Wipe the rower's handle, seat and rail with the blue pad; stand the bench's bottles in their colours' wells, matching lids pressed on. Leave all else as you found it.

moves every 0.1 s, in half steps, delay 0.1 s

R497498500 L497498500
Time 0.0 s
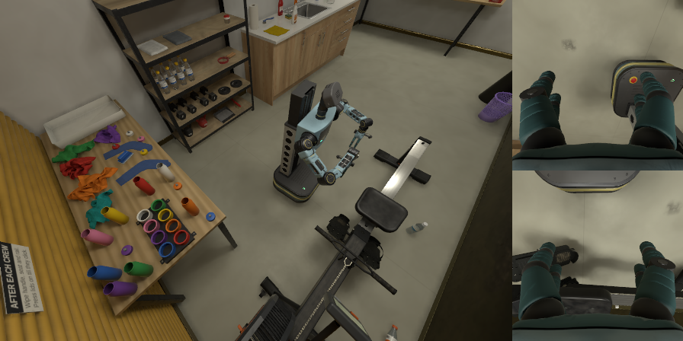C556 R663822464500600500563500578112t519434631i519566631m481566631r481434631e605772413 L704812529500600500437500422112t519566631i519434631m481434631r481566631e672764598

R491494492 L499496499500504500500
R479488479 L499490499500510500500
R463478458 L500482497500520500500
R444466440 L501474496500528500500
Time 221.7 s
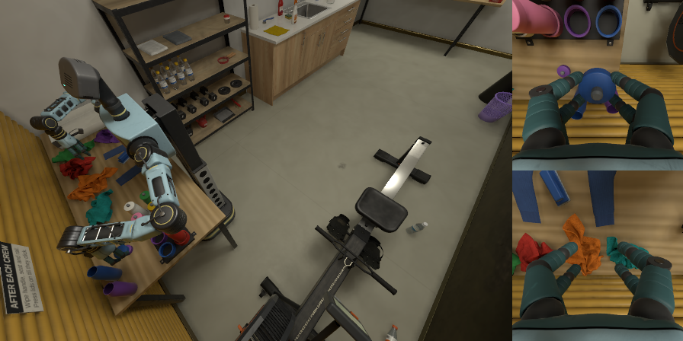C556 R243690420500600500570500429053t519465631i519535631m481534631r481466631e255639496 L346701289500600500570500429034t519524630i519473631m481474631r481524631e421646305

Li502532486m502532485r502470487
Li502532486m502532485r502470487
Li502532486m502532485r502470487
Li502532486m502532485r502470487
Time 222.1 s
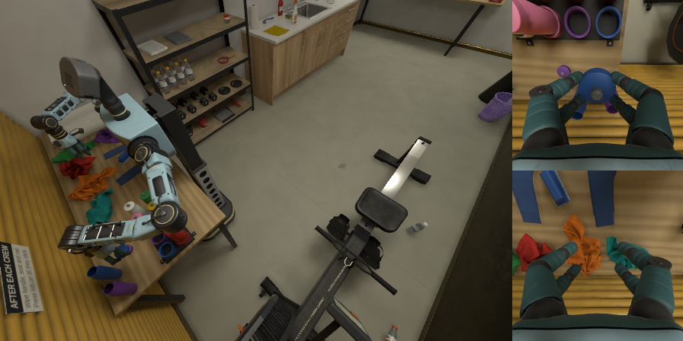C556 R243690420500600500570500429053t519465631i519535631m481534631r481466631e255639496 L346701289500600500570500429034t519524630i519473631m481474631r481524631e421646305

Li502532486m502532485r502470487
L497498500i502532486m502532485r502470487
L482500493i502532486m502532485r502470487
L460502483i502532486m502532485r502470487
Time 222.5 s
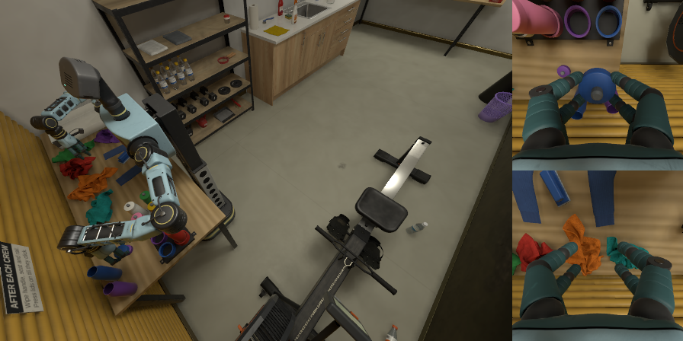C556 R243690420500600500570500429053t519465631i519535631m481534631r481466631e255639496 L346701289500600500570500429034t519524630i519473631m481475631r481524631e421646305

L433506471i502533486m502532485r502470487
L412508461i502533486m502532485r502470487
L392508453t499479493i502536484m502535483r502467485
L382508449t499476491i502539480m502539479r502463481
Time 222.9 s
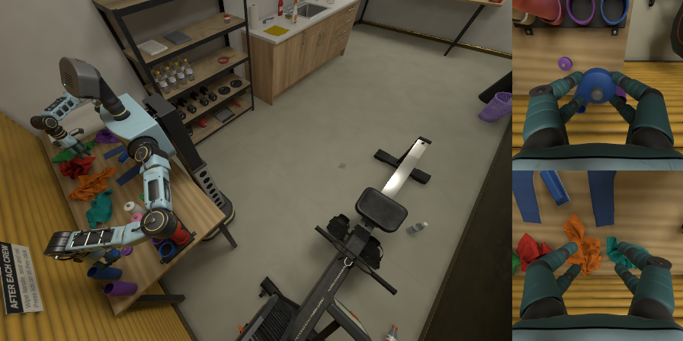C556 R243690420500600500570500429053t519465631i519535631m481534631r481466631e255639496 L337702285501600500570500429034t519524630i519473631m481475631r481524631e412649301

L374508446t499473489i502543476m502542475r502459477
L375510447i502543476m502543475r502459477
L382510451i502543476m502542475r502459477
L396510457i502543476m502542475r502459477
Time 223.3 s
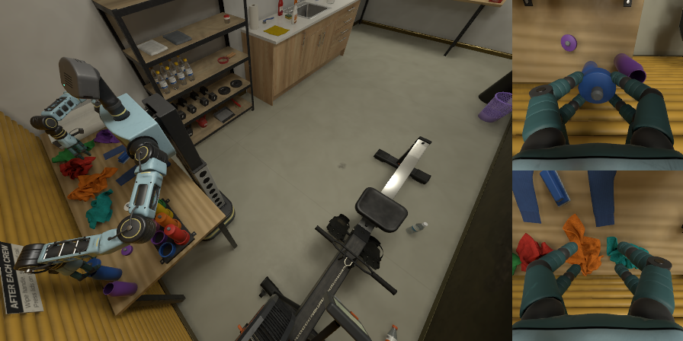C556 R243690420500600500570500429053t519465631i519535631m481534631r481466631e255639496 L316704275501600501570500429034t519524630i519474631m481475630r481524630e391653298

L419510465i502543476m502542475r502459477
L443508475i502543476m502542475r502459477
Li502543476m502542475r502459477
L487502493i502543476m502542475r502459477
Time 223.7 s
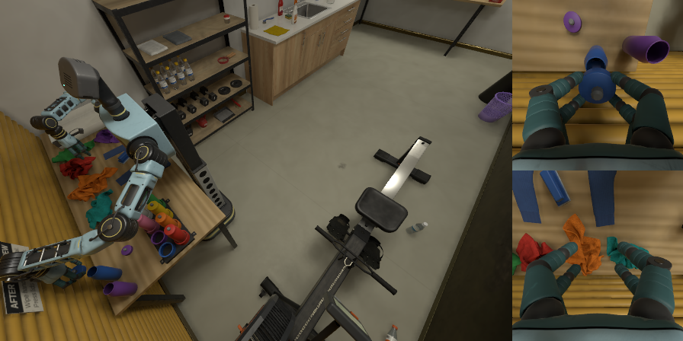C556 R243690420500600500570500429053t519465631i519535631m481534631r481466631e255639496 L303705270501600501570500429034t519524630i519474631m481475630r481524630e374654300

Lt499476492i502538481m502538480r502463482
Lt499482494i502532486m502531485r502470487
Li502532486m502531485r502470487
Lt499481494i502532487m502531486r502470487
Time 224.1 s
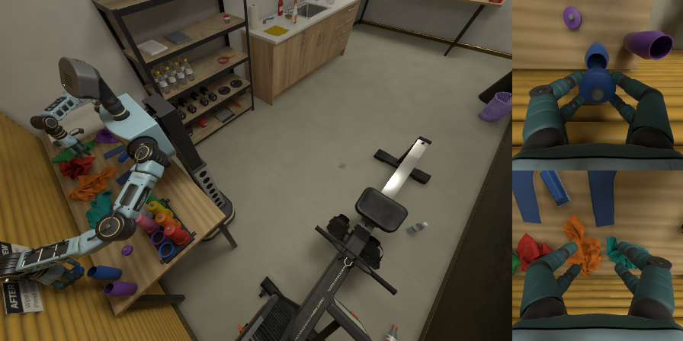C556 R243690420500600500570500429053t519465631i519535631m481534631r481466631e255639496 L302705269500600500570500429034t519524630i519474631m481475630r481524631e372654300

Li502532487m502531486r502470487
Li502532487m502531486r502470487
Li502532487m502531486r502470487
Li502532487m502531486r502470487
L504504504i502532487m502531486r502470487
L509516508i502532487m502531486r502470487e507502499
L513530513i502532487m502531486r502470487e516506498
L516542515i502532487m502531486r502470487
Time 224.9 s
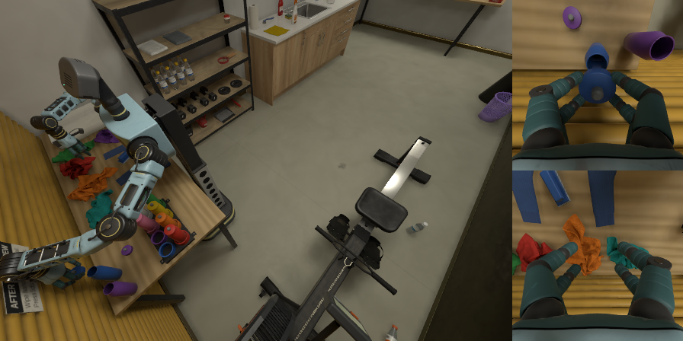C556 R243690420500600500570500429053t519465631i519535631m481534631r481466631e255639496 L302706269500600500570499429034t519525630i519474631m481475630r481525631e372654300

L516548515i502532487m502531486r502470487
L513548513i502532487m502531486r502470487
L510544510i502532487m502531486r502470487
L507540507i502532487m502532486r502470487
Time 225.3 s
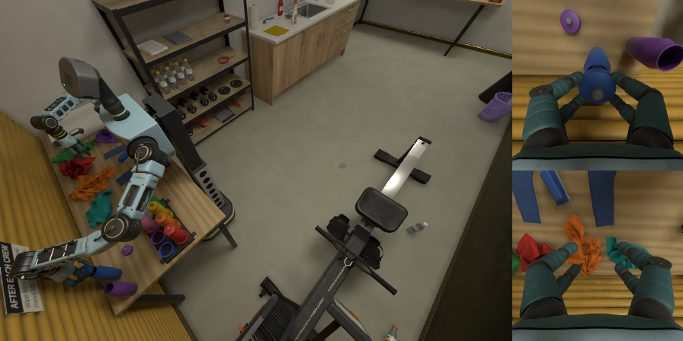C556 R243690420500600500570500429053t519465631i519535631m481534631r481466631e255639496 L304714272500600500570499429034t519525630i519474631m481475630r481525631e375656300

L504534504i502532487m502532486r502470487
L504532501i502532487m502531486r503470487
L504530501i503532487m502531486r503470487
L503530500i503532487m502531486r503470487
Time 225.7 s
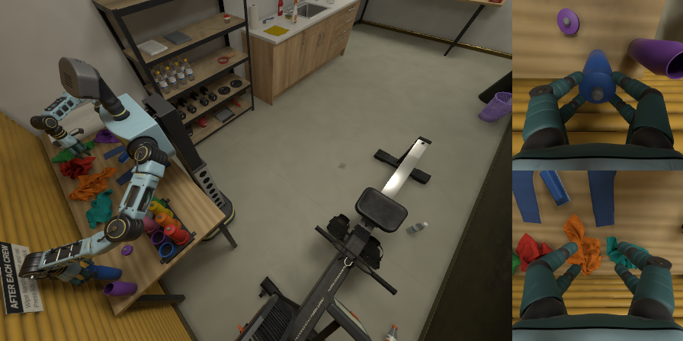C556 R243690420500600500570500429053t519465631i519535631m481534631r481466631e255639496 L304720272500600500570500429034t519525630i519474631m481475630r481525631e375659301

L501530501i503532487m503532486r503470487
L501530501i503532487m503532486r503470487
L503532503t499479493i503535484m502534483r503466484
L503532500t499474489i500538481m500537481r500462480
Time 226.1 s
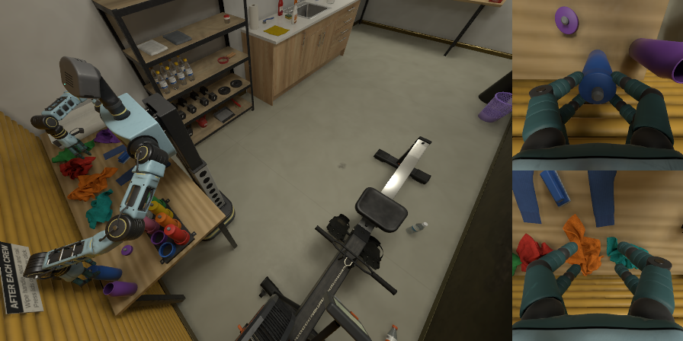C556 R243690421500600500570500429053t519465631i519535631m481534631r481466631e255639496 L304723272500600499570500429034t519525630i519474631m481475630r481525631e375660301

L503530500t499471488i500542478m500541478r500458477
Lt499471487i500542477m500541478r500458476
hold
Li500541478
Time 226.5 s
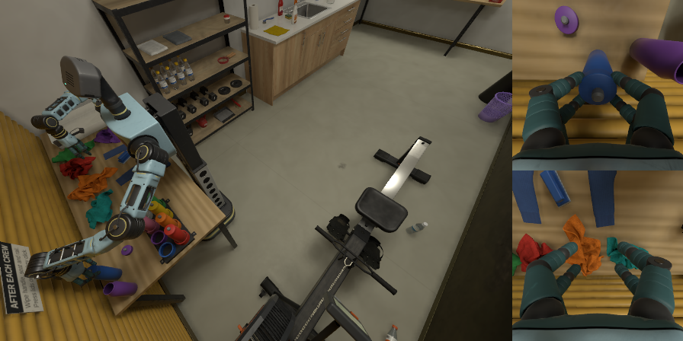C556 R243690421500600500570500429053t519465631i519535631m481534631r481466631e255639495 L304723272500600499570500429033t519525630i519475630m481476630r481525630e374660301

hold
L504520501
L507504501
L516486504
L535462512
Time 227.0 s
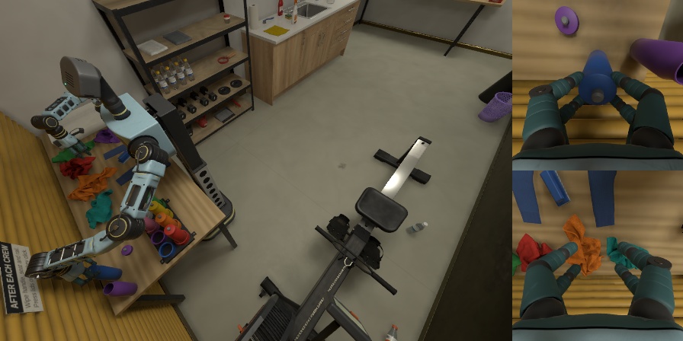C556 R243690421500600500570500429053t519465631i519535631m481534631r481466631e255639496 L304723273500600499570500429033t520524630i519475630m481476630r481524630e375660301

L558440524
L585428536t499475490i500539481m500538480r500462481
L606432546500502500500t499472488i500542478m500541477r500459478
L618442551i500542477m500542477
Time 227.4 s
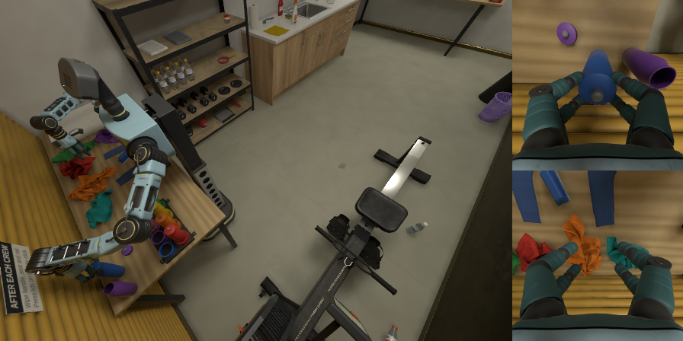C556 R243690420500600500570500429053t519465631i519535631m481534631r481466631e255639496 L313715276500600499570500429034t520524630i519474630m481475630r481524630e385658299

L623452551e625460508
L625460553e626456517
L626464554
L629466557
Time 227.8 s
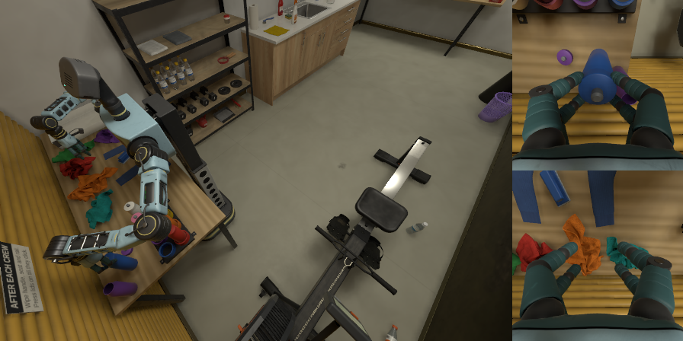C556 R243690420500600500570500429053t519465631i519535631m481534631r481466631e255639496 L332708283499600498570499428033t520524630i519474630m481475630r481524630e405653300

L631468558
L632472557
L628478556
L618484551
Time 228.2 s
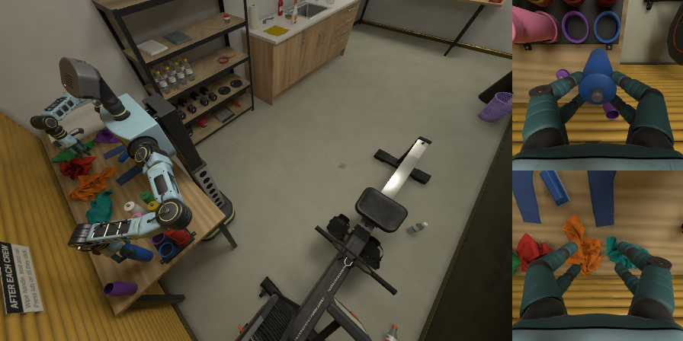C556 R243690420500600500570500429053t519465631i519535631m481534631r481466631e255639496 L349704291499600499570500428033t520524630i519474630m481475630r481524630e425645307

L601492546
L575504535
L550510524
L528510514
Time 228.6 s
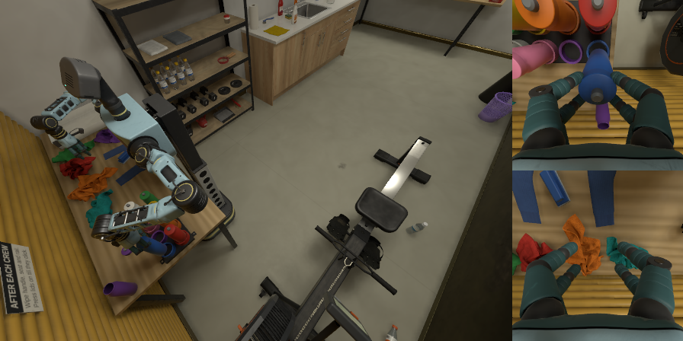C556 R243690420500600500570500429053t519465631i519535631m481534631r481466631e255639496 L367703298500600499570500428033t520524630i519474630m481475630r481524630e439636319

Lt499476491i500538482m500538481r500463482
Lt499481494i500531488m500531487r500470488
Lt499480493i500532487m500532486r500469487
Lt499477491i500536483m500536482r500464483
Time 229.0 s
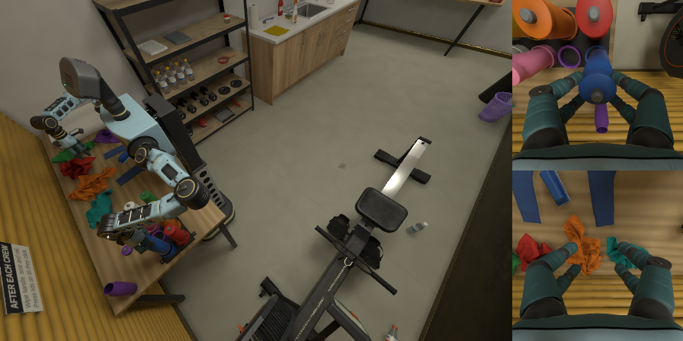C556 R243690420500600500570500429053t519465631i519535631m481534631r481466631e255639496 L369704299500600500570500428034t520524630i519474630m481475630r481525630e441634322

Lt499474489i500540479m500540479r500461479
L499504501t499472488i500542477m500542476r500459477
L494516503
L490530504
L490542504
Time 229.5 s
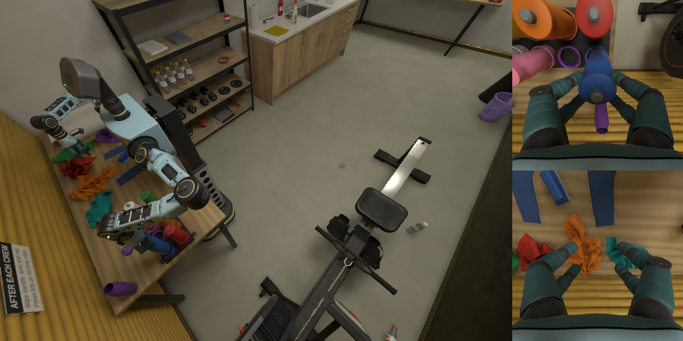C556 R243690420500600500570500429053t519465631i519535631m481534631r481466631e255639496 L369704300500600500570500428033t520524630i519474630m481475630r481524630e441635321

L494550506
L499554504
L500550503
L500542503
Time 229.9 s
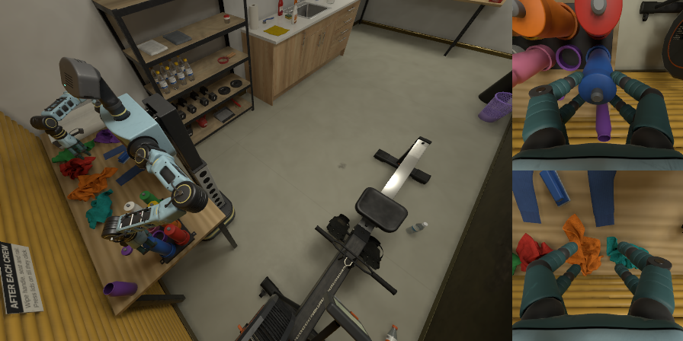C556 R243690420500600500570500429053t519465631i519535631m481534631r481466631e255639496 L368712300500600500570500428033t520524630i519474630m481475630r481524630e439636319

L500532503
hold
Lm500541477r500460478
Lt499479492i500534485m500534484r500467485
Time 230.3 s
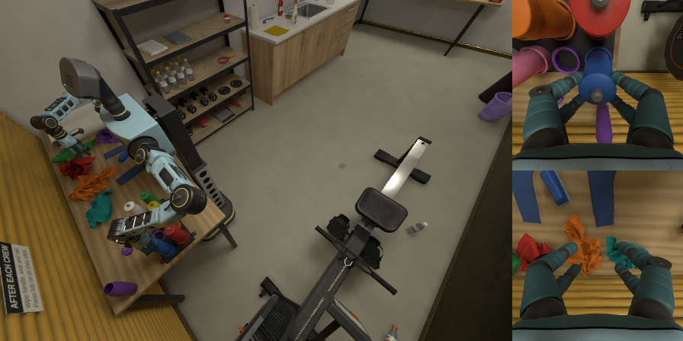C556 R243690420500600500570500429053t519465631i519535631m481534631r481466631e255639496 L367718300500600500570500428033t520524630i519474630m481475630r481524630e438638317

L501502501t499477491i500536483m500536482r500465483
Lt499474490i500540480m500540479r500461480
Lt499472488i500542477m500542476r500459477
Lt499481493i500530488m500530487r500471488
Lt500496499i500507498m500507498r500493498
L501500501t500502500i500498500m500498500r500502500
Lt500504500i500497500m500496500r500503500
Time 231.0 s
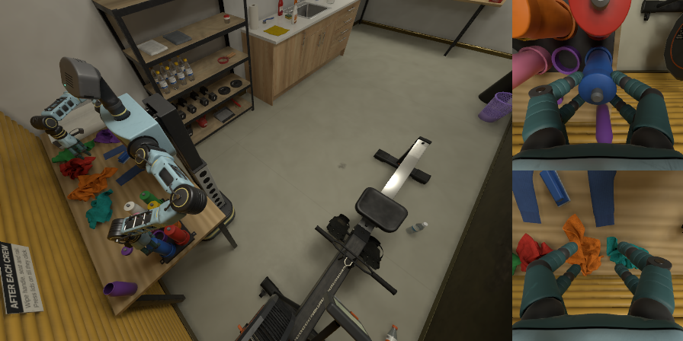C556 R243690420500600500570500429053t519465631i519535631m481534631r481466631e255639496 L367718300500600500570499428034t520524630i519474630m481475630r481525630e438638317

Lt499506500i500494500m500494500r500506500
Lt499508501i500492501m500492501r500508501
Lt499508501m500494500r500508501
Lt499504501i500497501r500504501
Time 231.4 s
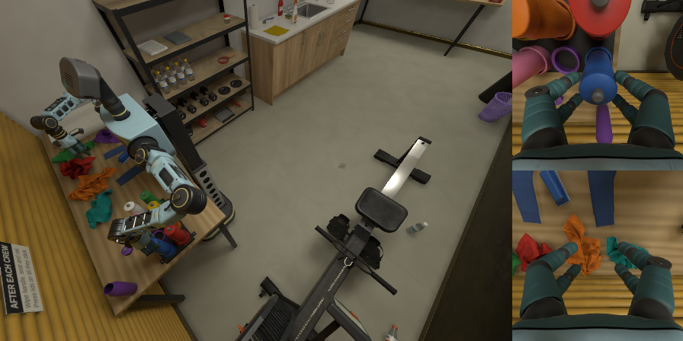C556 R243690420500600500570500429053t519465631i519535631m481534631r481466631e255639496 L367718300500600500570500428047t520531630i519468630m481469631r481531630e438638317

Lm500499500
hold
hold
L501480501t500506500i500494500m500494500r500506500
L499460501
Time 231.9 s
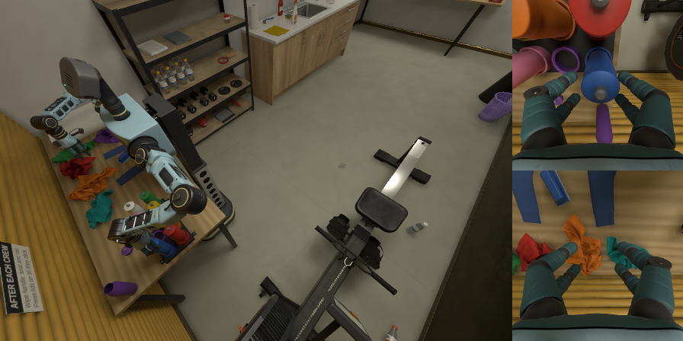C556 R243690420500600500570500429053t519465631i519535631m481534631r481466631e255639496 L367718300500600500570500428054t519535631i519465631m481465631r481535631e438638317

L484434502
L463422503m500497500
L428434505
L395458504
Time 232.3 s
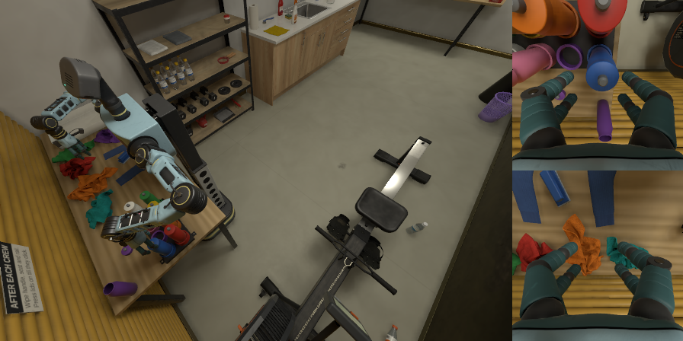C556 R243690420500600500570500429053t519465631i519535631m481534631r481466631e255639496 L366712300500600499570500428065t519541631i519460631m481460631r481540631e438637317

L374490502
L366516502e378568427
L366536505
L370550507
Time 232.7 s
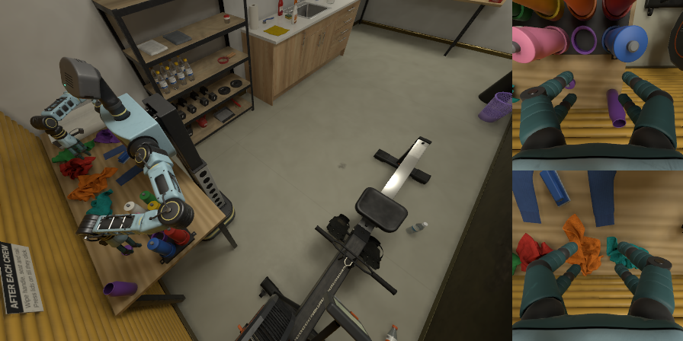C556 R243690420500600500570500429053t519465631i519535631m481534631r481466631e255639496 L348706300501600500570500428065t519541631i519459631m481459631r481540631e424647307

L374564508
L378574507
L388586505
L400600505
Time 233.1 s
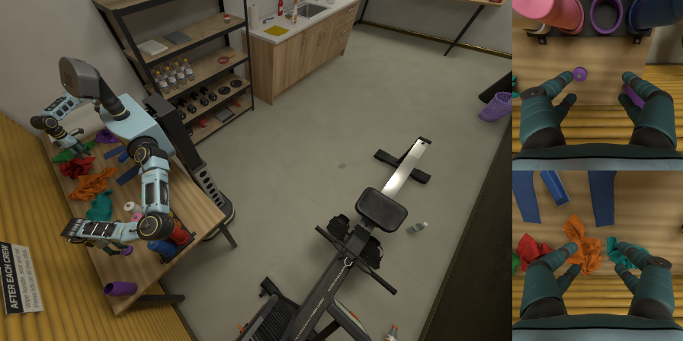C556 R243690420500600500570500429053t519465631i519535631m481534631r481466631e255638496 L327715301501600500570500428065t519541631i519459631m481459631r481540631e403656300

L414612505
L431622505
L452620503e438546520
L472614503
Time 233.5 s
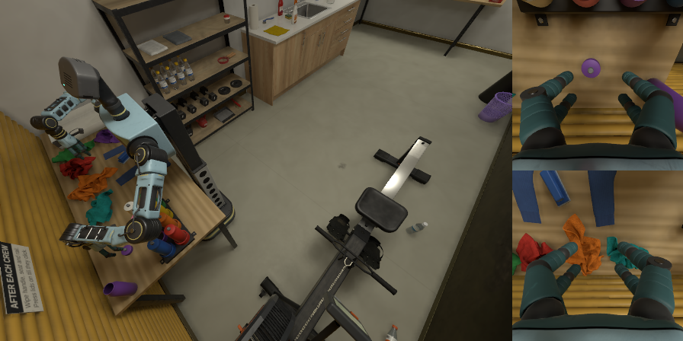C556 R243690420500600500570500429053t519465631i519535631m481534631r481466631e255638496 L313729301501600501570500428065t519541631i519459631m481459631r481540631e388665302

L489594500
L497572500
L503546500
hold
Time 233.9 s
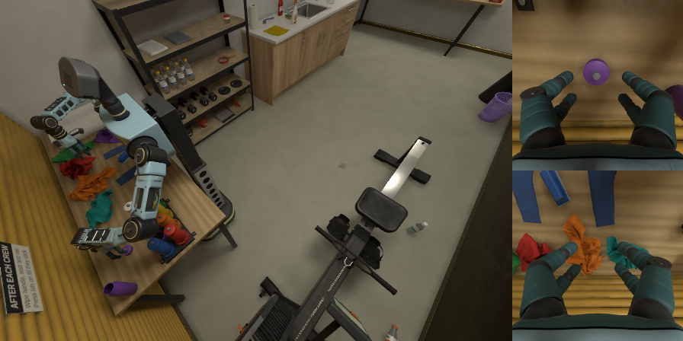C556 R243690420500600500570500429053t519465631i519535631m481534631r481466631e255638496 L308746301501600500570499428065t519541631i519459631m481459631r481540631e381671305

hold
hold
hold
hold
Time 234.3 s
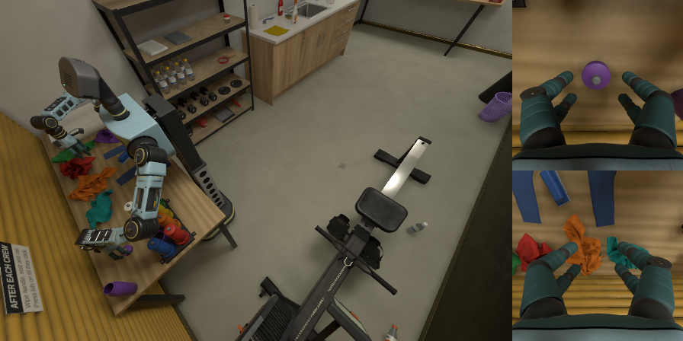C556 R243690420500600500570500429053t519465631i519535631m481534631r481466631e255638496 L308750301500600500570500428065t519541631i519459631m481459631r481540631e381672305

L500510500t500495500i500505500m500505500r500495500
L500524500
L499540501t500495500m500505500r500495500
L500548503t500495500i500505500m500505500r500495500
L500546503t500495500i500505500m500505500r500495500
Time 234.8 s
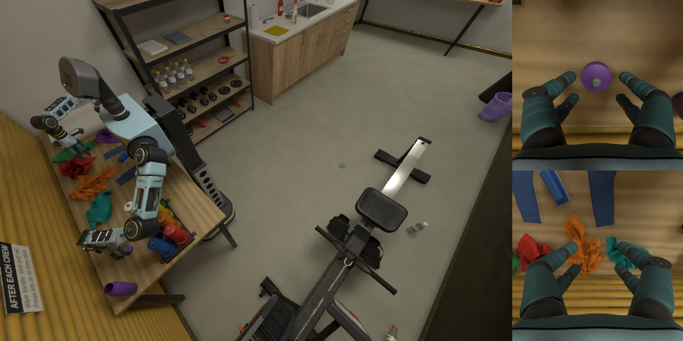C556 R243690420500600500570500429053t519465631i519535631m481534631r481466631e255638496 L308753301500600500570499428058t519537631i519463631m481463631r481537631e380673306

L501538501t500495500i500505500m500505500r500495500
L503526500t500495500i500505500m500505500r500495500
Lt500495500i500505500m500505500r500495500
L503504500t500495500i500505500m500505500r500495500
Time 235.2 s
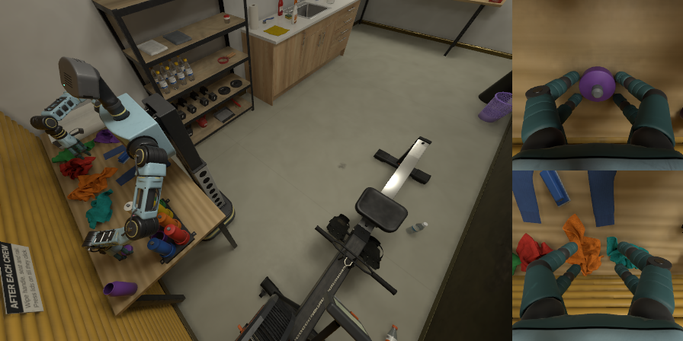C556 R243690420500600500570500429053t519465631i519535631m481534631r481466631e255638496 L308760302500600500570500428046t519531631i519468631m481468631r481531631e378676308

Lt500495500i500506500m500505500r500495500
Lt499500500i500501500m500501500r500495500
Lt500499500i500502500m500501500r500499500
Lt500488497i500519495m500519495r500482495
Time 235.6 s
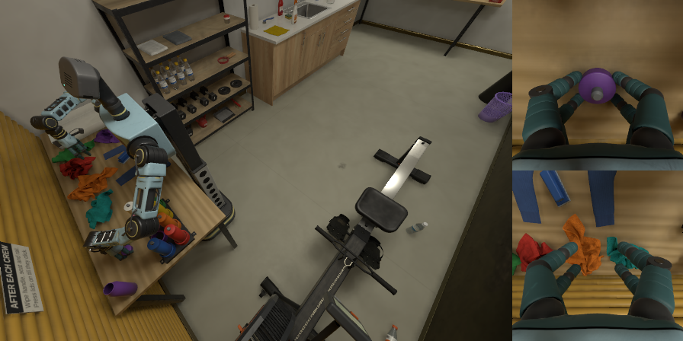C556 R243690420500600500570500429053t519465631i519535631m481534631r481466631e255638496 L308761302500600500570500428040t519527631i519471632m481472631r481527631e378676308

Lt500476492i500535486m500535486r500467486
L501496501
L501482501i500533486r500468486
L501464501
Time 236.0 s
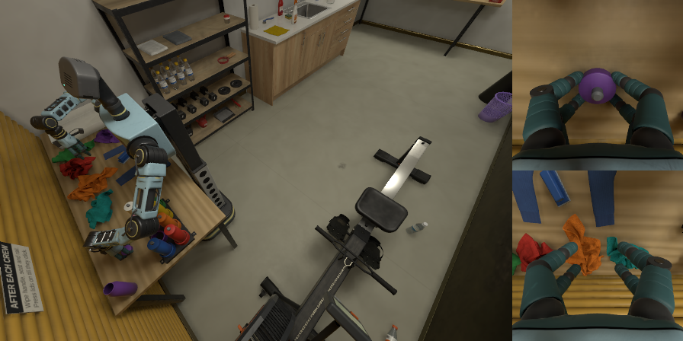C556 R243690420500600500570500429053t519465631i519535631m481534631r481466631e255639496 L308761302500600500570500428035t519525631i519474631m481474631r481525631e378676308

L503442500
L503428500
L503430500t500478492i500534485m500534485r500467485
L500440500t500475489i500538481m500538481r500463481
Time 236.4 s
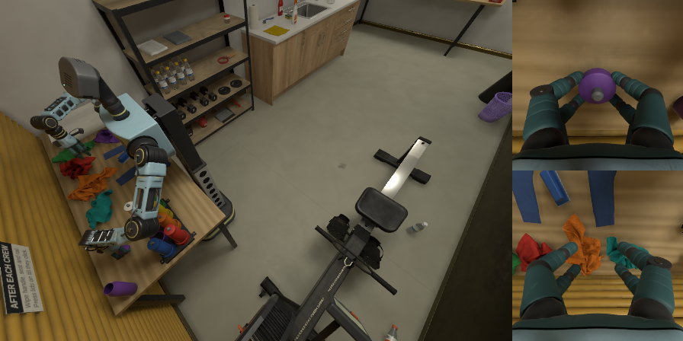C556 R243690420500600500570500429053t519465631i519535631m481534631r481466631e255638496 L308753302500600499570500428035t519525631i519474631m481474631r481525631e380674306

L503462500t499472488i500542478m500541478r500459478
Lt499474489i500540479m500540479r500461479
Lt499480493i500533486m500532486r500469486
Li500532486
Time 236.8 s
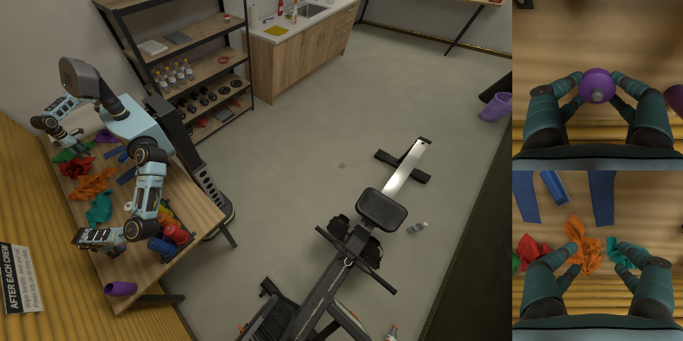C556 R243690420500600500570500429053t519465631i519535631m481534631r481466631e255639496 L308746302500600500570500428034t519524630i519474631m481474631r481524631e382671305

hold
L501498501
B499501500
B493507500
B484518500
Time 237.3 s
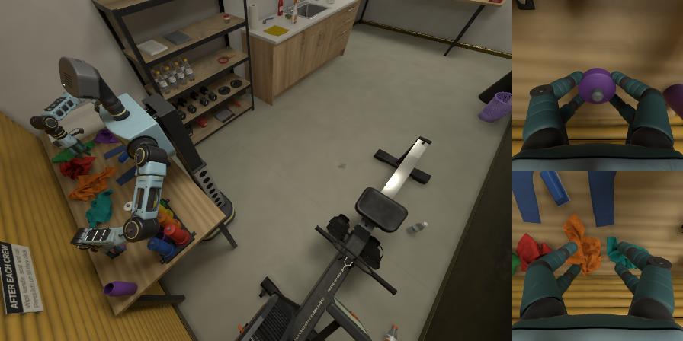C556 R243690420500600500570500429053t519465631i519535631m481534631r481466631e255638496 L308746302500600500570500428034t519524630i519474631m481474631r481524631e382671305

B476526501
B476527501
B483519501
hold
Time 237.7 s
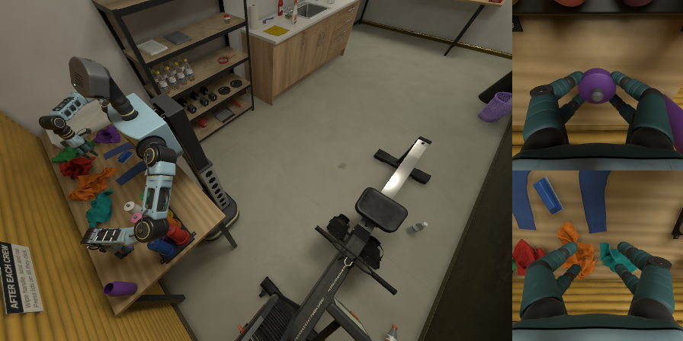C556 R257690419500600500570500429053t519465631i519535631m481534631r481466631e268638495 L321746301500600500570500428034t519524630i519474631m481474631r481524631e396671304

hold
hold
hold
hold
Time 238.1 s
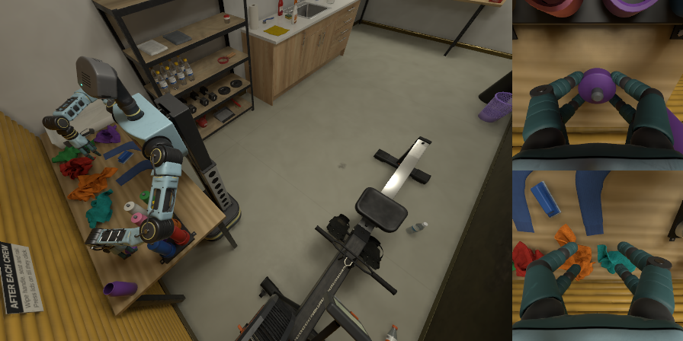C556 R257691419500600500570500429053t519465631i519535631m481534631r481466631e270639495 L322746301501600500570499428034t519524630i519474631m481474631r481524631e397671304

hold
hold
hold
hold
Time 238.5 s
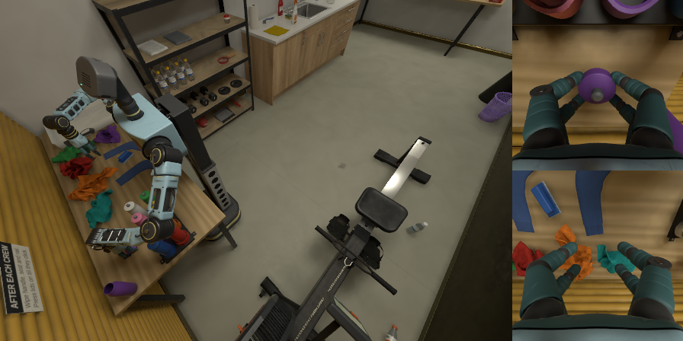C556 R259690419499600500571500429053t519465631i519535631m481534631r481466631e270638495 L324746301500600500570500428034t519524630i519474631m481474631r481524631e397671304

hold
hold
hold
hold
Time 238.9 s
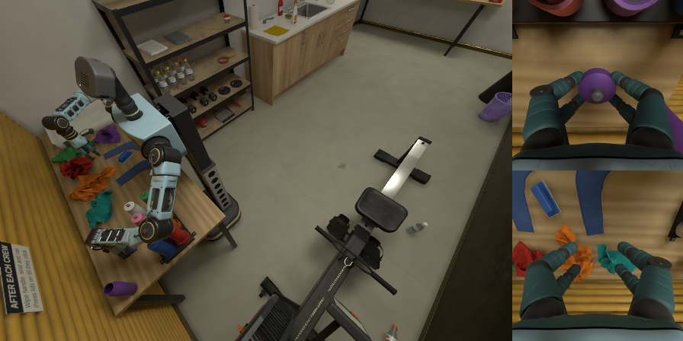C556 R258690419500600500570500429053t519465631i519535631m481534631r481466631e270638495 L323746301500600500570499428034t519524630i519474631m481474631r481524631e397671304

L501480499
L500456494
L504426479
L508406458
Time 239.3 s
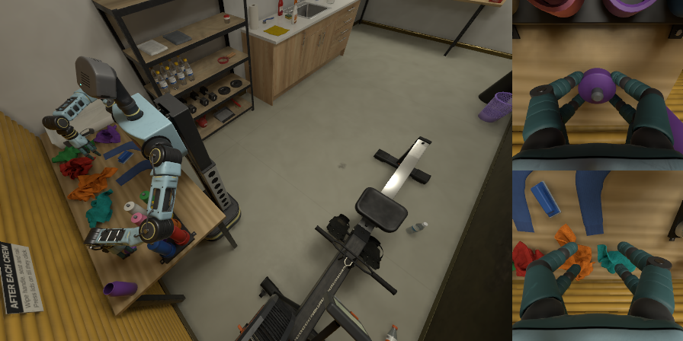C556 R258690419500600500570500429053t519465631i519535631m481534631r481466631e270639495 L323743300500600500570500428034t519524630i519474631m481474631r481524631e398670303

L512396431i501534484m501534484r501467484
L513396409t499476491i501538481m501538481r501463481
L515402391t499473489i501542477m501541477r501460478
L516410378500498500500t499472488i501543476m501543476r501458476
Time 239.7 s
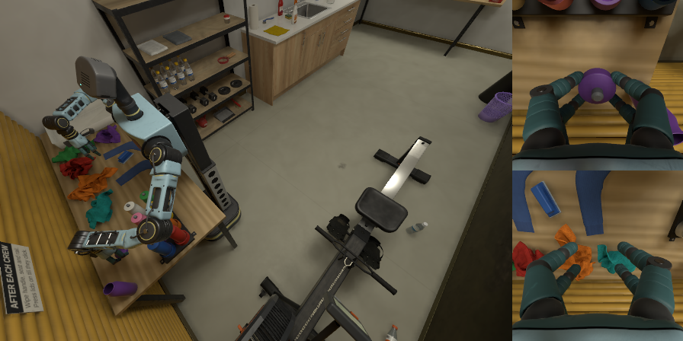C556 R258690419500600500570500429053t519465631i519535631m481534631r481466631e270638495 L324728291500600500570500428034t519524630i519474631m481474631r481524631e400664300

L517418371t499475490i501540479m501540479r501462479
L519424370t499478492i501536483m501536483r501465483
L517430374t499475490i501540479m501539479r501462479
L516438387t499472488i501543476m501543476r501458476
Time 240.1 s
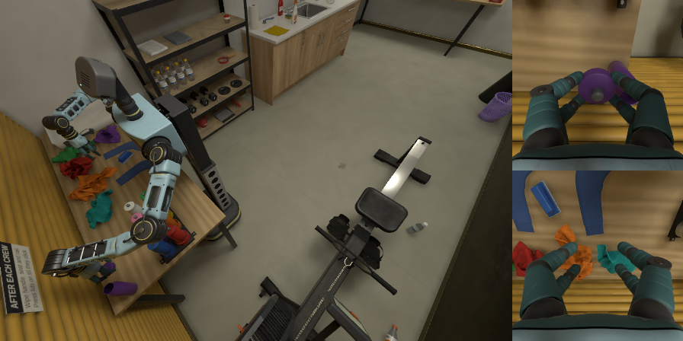C556 R258690419500600500570500429053t519465631i519535631m481534631r481466631e270638495 L326715271500600500570500429034t519525630i519474631m481474631r481524631e398658299

L513452409i501543476m501543476r501458476
L511466432i501543476m501543476r501458476
L507482459i501543476m501543476r501458476
L506490480
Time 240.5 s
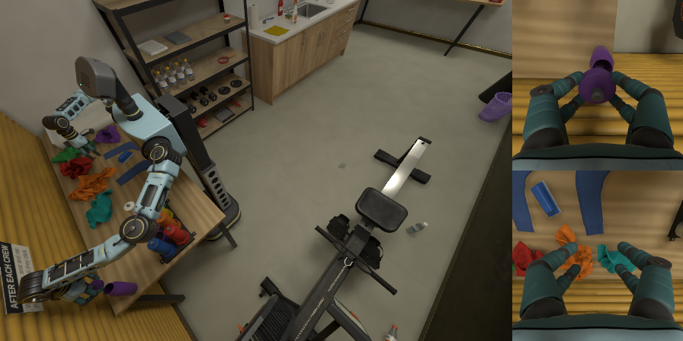C556 R258690419500600500570500429053t519465631i519535631m481534631r481466631e270638495 L328707255500600501570500429034t519524630i519474631m481475631r481524631e392653298

Lt499475490i501540479m501540479r501461479
Lt499481494i501532486m501532486r501469486
Li501532486m501532486r501469486
Li501532486m501532486r501469486
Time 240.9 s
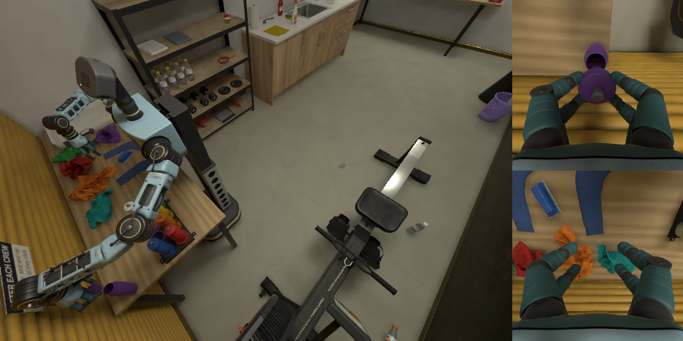C556 R258690419500600500570500429053t519465631i519535631m481534631r481466631e270638495 L329705253500600500570500429034t519525630i519474631m481474631r481524631e391652298

Li501532486m501532486r501469486
Li501532486m501532486r501469486
Li501532486m501532486r501469486
Li501532486m501532486r501469486
L503502503i501532486m501532486r501469486
L506514506i502532486m501532486r502469486
L509528511i502532486m502532486r502469486
L513542515i502532486m502532486r502469486
